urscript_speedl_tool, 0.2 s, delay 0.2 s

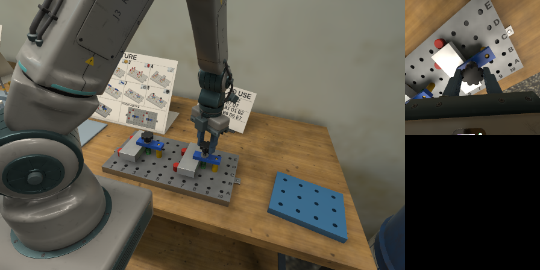R 51 431 547, 0 100 1, 70 0 -71, 40. Base. Camera 552, 5 58 81, 100 -9 0

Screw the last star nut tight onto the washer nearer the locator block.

speedl(in_tool([-0.002, -0.002, 0.017, 0.00, 0.00, 0.00]), a=5)
rq_move(196)
set_base([0.000, 0.000, 0.00])
